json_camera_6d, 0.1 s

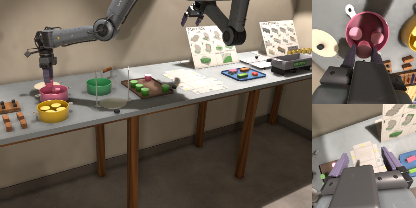R 213 -503 1965, -26 54 80, 91 -13 39, 94. L -548 -129 1609, -4 91 41, 2 41 -91, 43. Base. Camera 1469, 4 -91 -41
{"right": {"position": [0.213, -0.503, 1.965], "rotation": [-0.312, -0.834, 0.455, 0.913, -0.130, 0.387], "gripper": 0.094}, "left": {"position": [-0.548, -0.129, 1.609], "rotation": [0.999, 0.025, 0.035, 0.022, 0.408, -0.913], "gripper": 0.043}, "base": [0.000, 0.000, 0.000]}

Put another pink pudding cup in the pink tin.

{"right": {"position": [0.213, -0.503, 1.965], "rotation": [-0.312, -0.834, 0.456, 0.913, -0.131, 0.386], "gripper": 0.094}, "left": {"position": [-0.563, -0.125, 1.604], "rotation": [0.999, 0.033, 0.019, 0.004, 0.408, -0.913], "gripper": 0.039}, "base": [0.000, 0.000, 0.000]}
